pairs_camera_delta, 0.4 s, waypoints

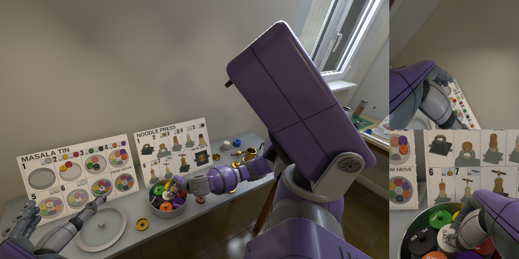R -122 299 847, -58 73 36, -19 -55 82, 3, tips 15 34 124, 16 58 125, 7 45 63, -10 43 55. L -228 133 315, -9 -39 92, 99 -9 7, 96, tips 15 12 123, 21 -106 124, 4 -106 125, -13 -107 122. Base. Camera 1631, 6 -83 -55

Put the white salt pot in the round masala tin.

R: position x=+0 y=+9 z=+6 rotation rx=+0.0 ry=-0.1 rz=+0.0 grip=-2 thumb thumb_x=+1 thumb_y=+14 thumb_z=-5 index index_x=+2 index_y=-12 index_z=-4 middle middle_x=+0 middle_y=+0 middle_z=+0 ring ring_x=+0 ring_y=+0 ring_z=+0 | L: position x=+0 y=+0 z=+0 | base forward=+0 left=+0 turn_left=+0.0
